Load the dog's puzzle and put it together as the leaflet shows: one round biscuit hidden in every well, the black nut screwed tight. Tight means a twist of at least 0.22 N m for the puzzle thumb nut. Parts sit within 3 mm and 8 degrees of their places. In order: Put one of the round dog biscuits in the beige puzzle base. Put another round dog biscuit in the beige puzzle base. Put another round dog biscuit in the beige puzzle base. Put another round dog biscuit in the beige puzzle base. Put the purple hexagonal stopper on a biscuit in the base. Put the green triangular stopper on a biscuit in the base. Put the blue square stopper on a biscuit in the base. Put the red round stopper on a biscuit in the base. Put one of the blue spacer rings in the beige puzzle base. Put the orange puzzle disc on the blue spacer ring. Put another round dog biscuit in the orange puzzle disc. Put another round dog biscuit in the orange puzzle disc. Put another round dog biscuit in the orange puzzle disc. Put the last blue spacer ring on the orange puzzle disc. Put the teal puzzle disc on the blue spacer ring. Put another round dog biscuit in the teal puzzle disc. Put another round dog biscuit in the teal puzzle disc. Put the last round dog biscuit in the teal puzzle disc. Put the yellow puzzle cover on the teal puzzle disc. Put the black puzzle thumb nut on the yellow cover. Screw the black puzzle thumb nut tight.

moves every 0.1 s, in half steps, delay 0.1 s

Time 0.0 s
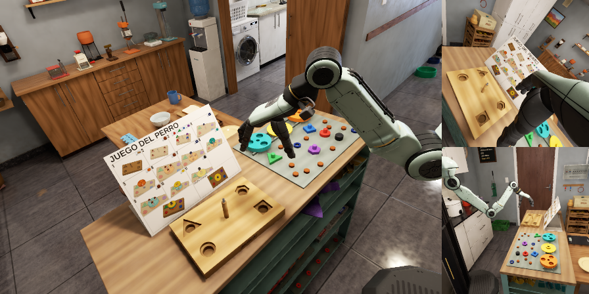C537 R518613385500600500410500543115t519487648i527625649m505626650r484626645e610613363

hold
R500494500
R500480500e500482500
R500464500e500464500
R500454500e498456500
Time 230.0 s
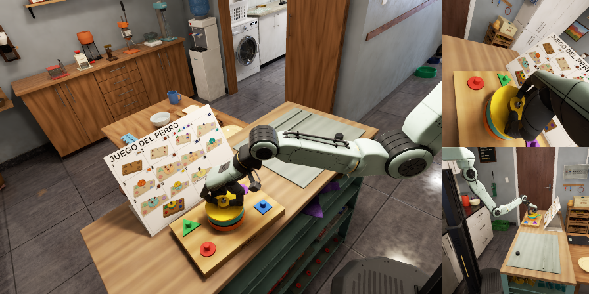C537 R483653374499600501403499523019t522530629i523581631m508554576r486552567e598613366

Rt500499500
Rt500499500i500501500
Rt500496500i500503500
Rt500494501i499506500m500499504r500498503
Rt500496500i499506500m500498508r501497507
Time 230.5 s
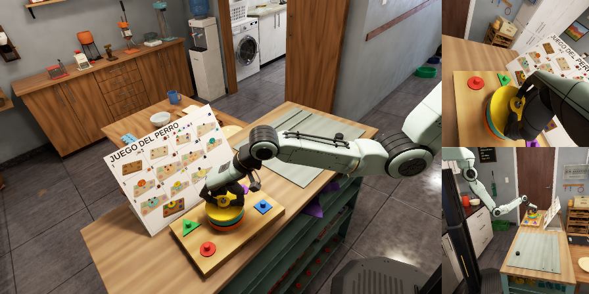C537 R483653374499600501403499523022t522528629i523583630m508554576r486552567e598613366

Rt500500499m500498509r501497508
Rm500500507r500499507
Rm500500505r500500505
Rm500500504r500500503
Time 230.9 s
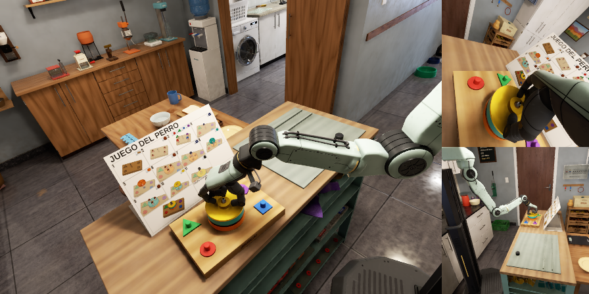C537 R483653374499600501403499523027t522525628i522589630m508552586r486549577e598613366

hold
Ri499500500
Ri500499500r500500501
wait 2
R502484504i500499500
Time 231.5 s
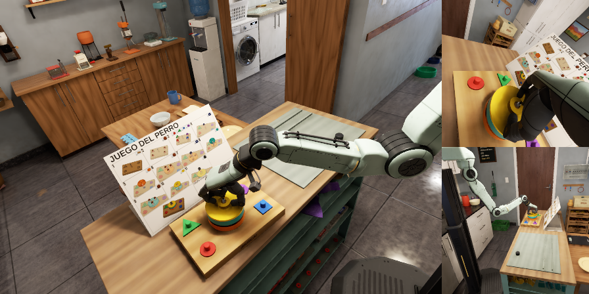C537 R483653374499600501403499523026t522525628i522588630m508552589r487549580e598613366

R511470509t500499500i500501500
R531464524i500501500
R556468543
R578480561
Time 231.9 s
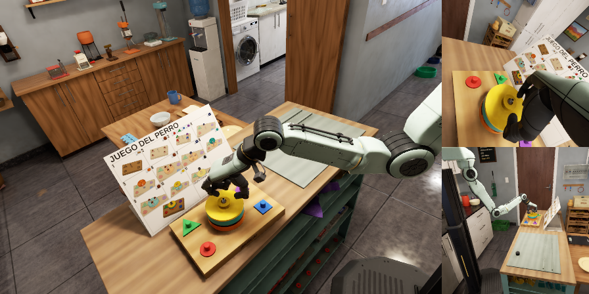C537 R488647378499600501403499523027t522524628i522589630m508552589r487549580e600614367

R594498575498498498500
R603510580
R603514580
R603518578
